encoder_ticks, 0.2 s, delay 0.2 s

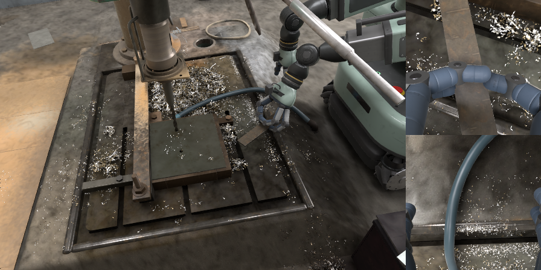R joints 1 76 6 0 -76 -91, 464 -177 63, 0 0 -100, 0 100 0, 126, tips 0 -75 146, 12 74 147, -12 74 147. L joints -25 73 62 -33 -51 149, 599 25 67, 55 21 -81, 30 -95 -5, 9, tips 0 18 130, 12 7 124, -12 -24 131. Torso joints 19. Camera 834 674 730, -4 -70 -71, -99 15 -9
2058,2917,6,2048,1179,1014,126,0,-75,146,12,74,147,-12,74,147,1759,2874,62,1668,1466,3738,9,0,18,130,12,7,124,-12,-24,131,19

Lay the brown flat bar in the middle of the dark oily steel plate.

2058,2916,6,2048,1180,1014,126,0,-75,146,12,74,147,-12,74,147,1792,2880,72,1716,1520,3612,0,0,0,118,12,9,123,-12,-1,121,19
